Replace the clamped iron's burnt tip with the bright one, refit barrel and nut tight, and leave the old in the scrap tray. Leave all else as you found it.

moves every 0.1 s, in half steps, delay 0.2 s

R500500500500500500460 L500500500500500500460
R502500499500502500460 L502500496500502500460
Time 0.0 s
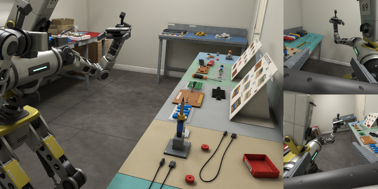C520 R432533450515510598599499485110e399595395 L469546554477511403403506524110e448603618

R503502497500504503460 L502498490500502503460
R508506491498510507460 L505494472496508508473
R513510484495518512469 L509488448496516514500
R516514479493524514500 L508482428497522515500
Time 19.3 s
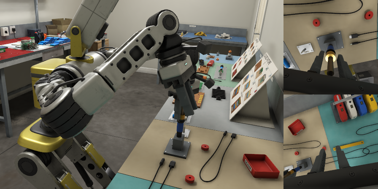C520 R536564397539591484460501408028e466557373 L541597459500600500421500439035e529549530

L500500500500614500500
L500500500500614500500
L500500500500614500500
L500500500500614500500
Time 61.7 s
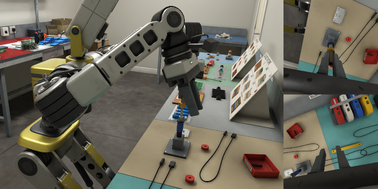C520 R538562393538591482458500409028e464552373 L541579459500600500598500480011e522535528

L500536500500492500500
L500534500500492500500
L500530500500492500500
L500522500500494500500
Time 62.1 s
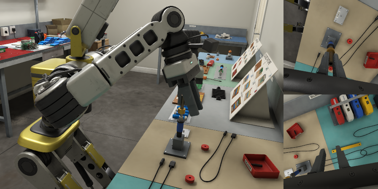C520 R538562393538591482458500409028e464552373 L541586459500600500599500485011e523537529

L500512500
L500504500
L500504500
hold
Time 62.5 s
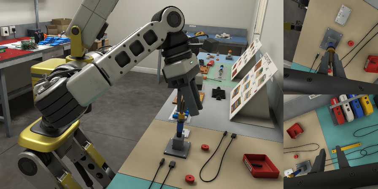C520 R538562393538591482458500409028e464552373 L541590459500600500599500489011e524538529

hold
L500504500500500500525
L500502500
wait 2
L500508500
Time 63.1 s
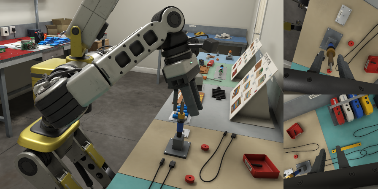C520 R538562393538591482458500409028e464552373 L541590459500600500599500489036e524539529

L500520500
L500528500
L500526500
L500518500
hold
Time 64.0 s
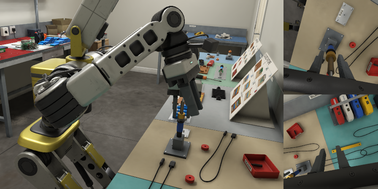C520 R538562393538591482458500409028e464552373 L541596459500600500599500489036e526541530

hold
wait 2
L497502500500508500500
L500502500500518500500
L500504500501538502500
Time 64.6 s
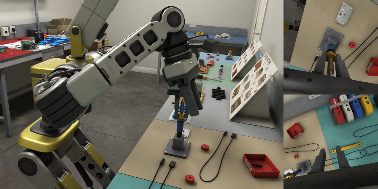C520 R538562393538591482458500409028e464552373 L541596459500600500599500489024e526541530

L500504500500560500500
L500504500500584500500
L497504500500600500500
L499502498500608500500
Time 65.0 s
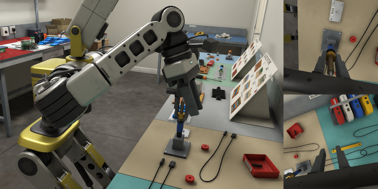C520 R538562393538591482458500409028e464552373 L541596459500600500590500457024e526542530

L499502498501612502500
L500502500500612500500
L500502500500610500500
L498502501500610500500
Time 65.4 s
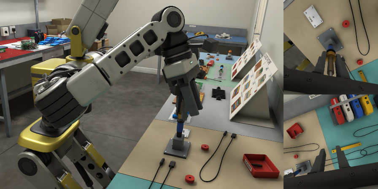C520 R538562393538591482458500409028e464552373 L541596459500600500533500406024e528545530

L499502498500610500500
L499502498500610500500
L499502498500610500500
L498502501500610500500
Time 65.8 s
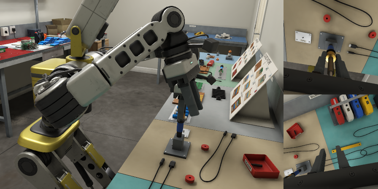C520 R538562393538591482458500409028e464552373 L541596459500600500456500410024e529548530

L498502501500610500500
L498502501500610500500
L499502498500608500500
L499502498500608500500
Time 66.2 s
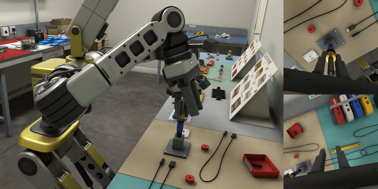C520 R538562393538591482458500409028e464552373 L541596459500600500405500469024e530551530

L500502500500610500500
L498502501500610500500
L498502501500610500500
L498502501500610500500
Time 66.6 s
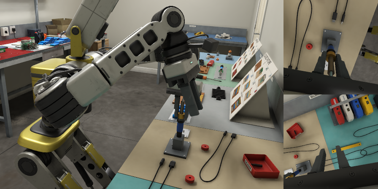C520 R538562393538591482458500409028e464552373 L541596459500600500411500546024e530553529

L499502498500610500500
L499502498500610500500
L500502500500610500500
L498502501500610500500
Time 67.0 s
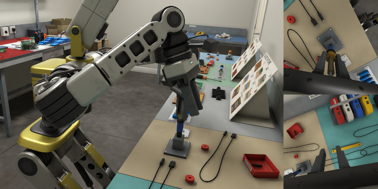C520 R538562393538591482458500409028e464552373 L541596459500600500471500596024e530555529

L498502501500608500500
L500502500500608500500
L499502498500608500500
L499502498500594500500
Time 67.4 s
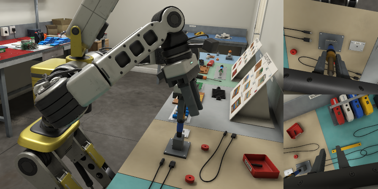C520 R538562393538591482458500409028e464552373 L541596459500600500548500588024e531557529

L500502500500574500500
L500502500500542500500
hold
L500502500500502500500
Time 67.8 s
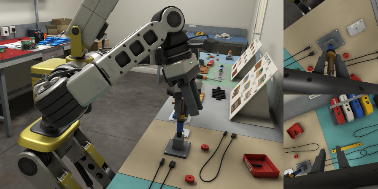C520 R538562393538591482458500409028e464552373 L541596459500600500590500543024e531558528

hold
L499502498500498500511
L499502498500488500500
L500502500500472500500
L501500502500438500500
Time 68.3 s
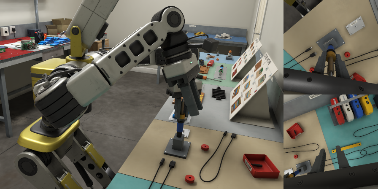C520 R538562393538591482458500409028e464552373 L541596459500600500591500541028e531558528

L500498500500408500500
L500498500500392500500
L500500500500388500500
L500500500500388500500
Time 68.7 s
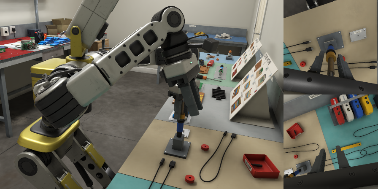C520 R538562393538591482458500409028e464552373 L541597459500600500567500574035e531557528

L500500500500388500500
L500500500499388498500e498486504
L500500500499388498500
L500500500500388500500
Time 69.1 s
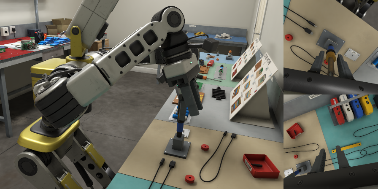C520 R538562393538591482458500409028e464552373 L541597459500600501492499600035e530556529

L500500500500388500500
L500500500500388500500
L500500500500388500500
L500500500500386500500
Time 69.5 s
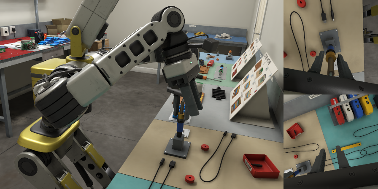C520 R538562393538591482458500409028e464552373 L541597459500600500422500562035e530554529

L500500500500386500500
L500500500500388500500
L500500500499388498500
L500500500499388498500
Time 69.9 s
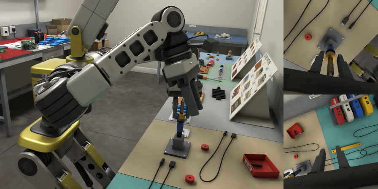C520 R538562393538591482458500409028e464552374 L541597459500600500401500485035e530552529

L500500500500388500500
L500500500500388500500
L500500500500388500500
L500498500500388500500
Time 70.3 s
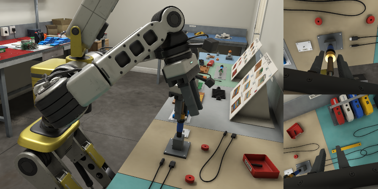C520 R538562393538591482458500409028e464552374 L541597459500600500444500417035e529550530

L500500500500388500500e493480501
L500500500500388500500
L500500500500388500500
L500500500500388500500
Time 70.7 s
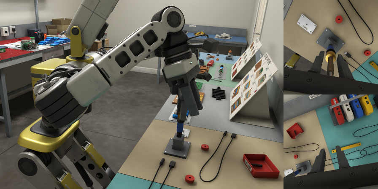C520 R538562393538591482458500409028e464552373 L541597459500600500522500402035e528547530

L500500500500390500500
L500500500500406500500
L500500500500428500465
L500500500500468500500
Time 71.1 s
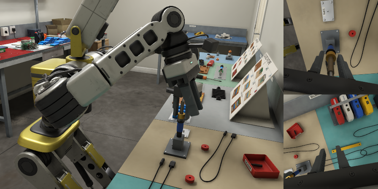C520 R538562393538591482458500409028e464552373 L541597459500600500586500449035e527543530

L498500501500512500500
L498500501500560500500
L498500501500594500500
L500500500500612500500
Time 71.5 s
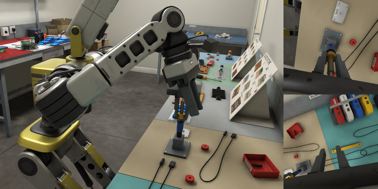C520 R538562393538591482458500409028e464552373 L541597459500600500596500472024e526542529

L500500500500616500500
L500500500500614500500
L500500500500614500500
L500500500500614500500
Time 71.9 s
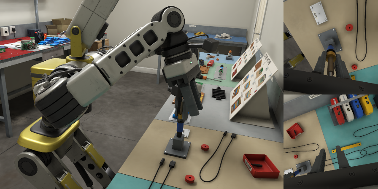C520 R538562393538591482458500409028e464552373 L541597459500600500552500414024e528545530

L500500500500614500500
L500500500500614500500
L500500500500614500500
L500500500500614500500
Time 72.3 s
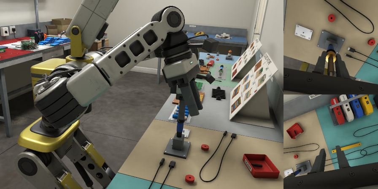C520 R538562393538591482458500409028e464552373 L541597459500600500472500404024e529549530

L500500500500614500500
L499498498500614500500
L499498498500614500500
L499498498500614500500
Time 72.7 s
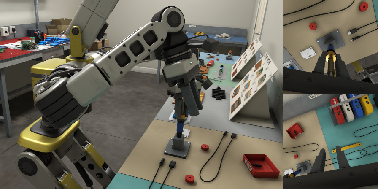C520 R538562393538591482458500409028e464552373 L541597459500600500410500456024e530551530

L499498498500614500500
L499498498500614500500
L499498498500614500500
L499498498500614500500
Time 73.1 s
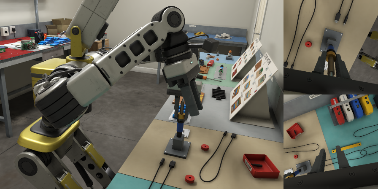C520 R538562393538591482458500409028e464552373 L541597459500600500407500536024e530554529

L497498500500616500500
L497498500500616500500
L497498500500614500500
L497498500500614500500
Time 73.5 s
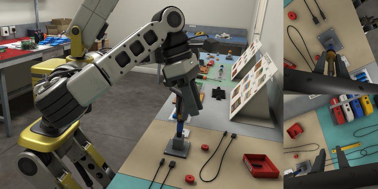C520 R538562393538591482458500409028e464552373 L541597459500600500464500593024e530556529

L497498500500614500500
L497498500500614500500
L497498500500612500500
L497498500500596500500
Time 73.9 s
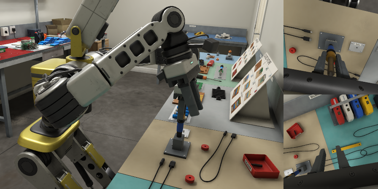C520 R538562393538591482458500409028e464552373 L541597459500600500545500589024e531557529

L498498501500576500500
L498498501500544500500
hold
hold
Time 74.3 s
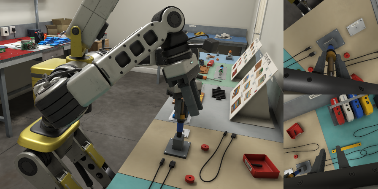C520 R538562393538591482458500409028e464552373 L541597459500600500592500540024e531558528

hold
L498498501500488500511
L498498501500472500500
L500498500500438500500
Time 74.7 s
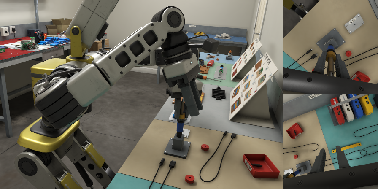C520 R538562393538591482458500409028e464552373 L541597459500600500594500533024e531558528

L500500500500406500500
L500500500500388500500
L500500500500386500500
L500500500500386500500
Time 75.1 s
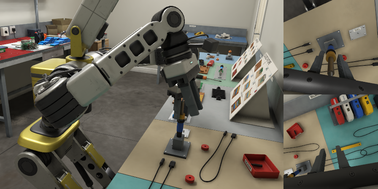C520 R538562393538591482458500409028e464552373 L541596459500600500572500569035e531557529

L500500500500386500500
L500500500500386500500
L500500500500386500500
L500500500500386500500e497484505
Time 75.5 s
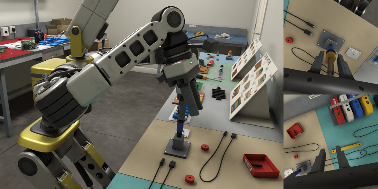C520 R538562393538591482458500409028e464552373 L541596459500600500498500600035e531556529

L500500500500386500500
L502500499499386498500
L500500500500386500500
L500500500500386500500
